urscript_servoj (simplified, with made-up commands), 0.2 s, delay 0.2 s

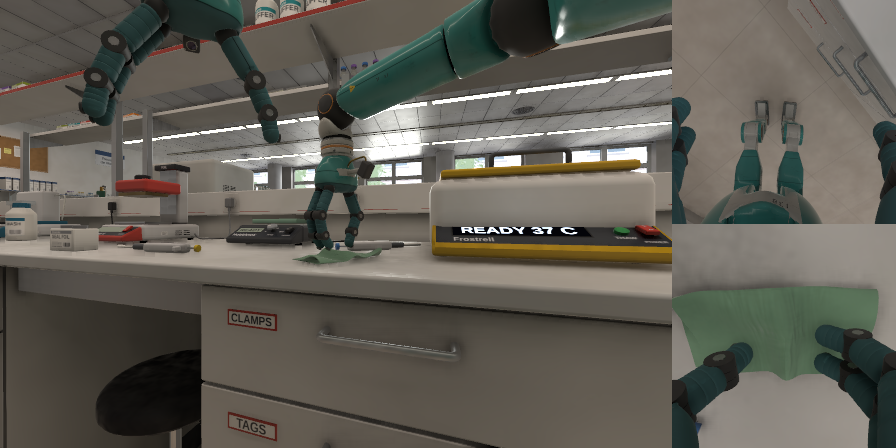R joints 138 61 -114 67 -59 81 98, 631 -266 35, 0 0 -100, -31 95 0, 45, tips 0 -32 146, 12 30 147, -12 30 147. L joints 142 36 -75 76 -66 103 -16, 482 -37 168, 0 0 -100, 0 -100 0, 126, tips 0 75 145, 12 -74 147, -12 -74 147. Torso joints 370. Camera 174 -40 65, 90 -44 0, -44 -90 0
right: servoj([2.4114, 1.0624, -1.9957, 1.1653, -1.0215, 1.4149, 1.7077])
right: rq_move(165)
right: set_thumb([0.000, -0.032, 0.146])
right: set_index([0.012, 0.030, 0.147])
right: set_middle([-0.012, 0.030, 0.147])
left: servoj([2.4751, 0.6331, -1.3067, 1.3235, -1.1480, 1.7892, -0.2740])
left: rq_move(0)
left: set_thumb([0.000, 0.075, 0.145])
left: set_index([0.012, -0.074, 0.147])
left: set_middle([-0.012, -0.074, 0.147])
set_torso([0.370])

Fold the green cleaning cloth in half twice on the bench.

right: servoj([2.4093, 1.0626, -1.9958, 1.1643, -1.0220, 1.4137, 1.7060])
right: rq_move(109)
right: set_thumb([0.000, -0.045, 0.146])
right: set_index([0.012, 0.044, 0.147])
right: set_middle([-0.012, 0.044, 0.147])
